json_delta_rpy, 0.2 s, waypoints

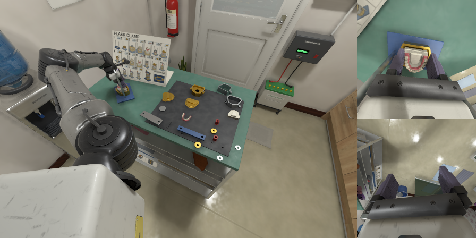R 479 -335 299, 0 0 -100, 0 -100 0, 94. L -96 850 88, 28 9 -96, 28 -96 0, 52. Base. Head 83 53. Camera 169 74 674, 7 60 -80, 99 -12 0

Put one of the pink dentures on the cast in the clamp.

{"left": {"position": {"x": -1.5, "y": 0.2, "z": -3.0}, "rotation": {"roll": 0.1, "pitch": -0.1, "yaw": 0.1}, "grip": 0.49}, "head": {"pan": -0.1, "tilt": 0.0}}
